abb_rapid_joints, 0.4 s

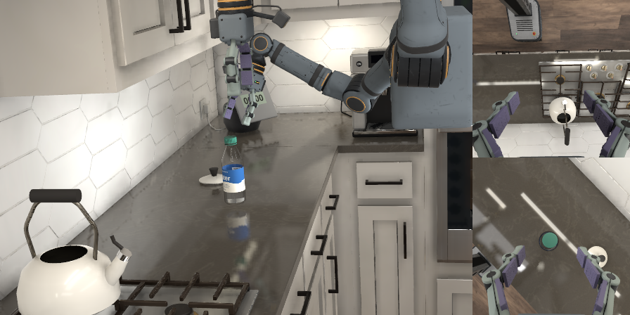R joints 34 40 86 55 -100 137, 592 -380 243, 35 27 -90, 71 -70 6, 90. L joints 4 146 110 145 -78 11, 402 337 450, 0 0 -100, 0 100 0, 106. Torso joints 873. Camera 90 1671 678, 23 -94 -25, -97 -22 -8
T_ROB_R: MoveAbsJ [34.5,40.0,85.9,55.4,-100.4,137.0], vmax, fine, tool0;
T_ROB_R: g_MoveTo 90.0;
T_ROB_L: MoveAbsJ [4.4,146.2,109.7,145.4,-78.0,11.0], vmax, fine, tool0;
T_ROB_L: g_MoveTo 106.0;
Set_torso [873.0];

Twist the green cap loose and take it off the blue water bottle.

T_ROB_R: MoveAbsJ [35.5,37.2,82.2,52.9,-101.0,134.8], vmax, fine, tool0;
T_ROB_R: g_MoveTo 67.0;
T_ROB_L: MoveAbsJ [4.3,146.3,109.5,145.5,-78.0,10.9], vmax, fine, tool0;
